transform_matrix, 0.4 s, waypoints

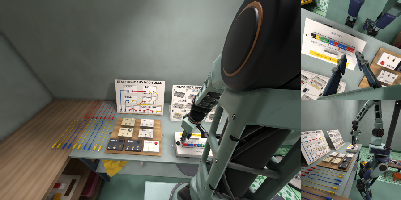R 325 -59 128, 0 0 -100, -59 81 0, 34. Base. Camera 4 139 695, 76 4 -65, 5 -100 0
matrix: -0.809 -0.587 0.004 0.325 -0.587 0.810 -0.001 -0.059 -0.002 -0.004 -1.000 0.128; gripper: 0.034
base: 0.000 0.000 0.000

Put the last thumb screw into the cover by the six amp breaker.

matrix: -0.751 -0.660 0.001 0.331 -0.660 0.751 -0.010 -0.166 0.006 -0.008 -1.000 0.149
